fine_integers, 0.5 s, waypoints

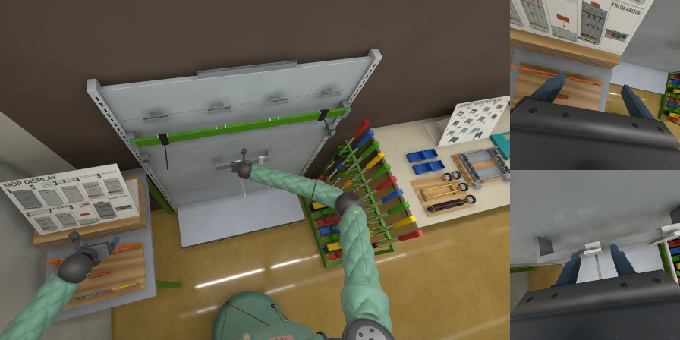R 934 -138 56, 58 -3 -82, -5 -100 0, 55. L 623 504 290, 51 -2 -86, -5 -100 0, 102. Base. Camera 339 67 1355, 37 -20 -91, -28 -95 9
93380,-13840,5624,29807,-811,9496,5521,62251,50435,28992,30208,-721,8198,10190,0,0,0

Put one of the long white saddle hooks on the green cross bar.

93432,-13788,5539,29719,-774,9604,1521,62167,50398,29067,30195,-717,8223,10243,6,4,1
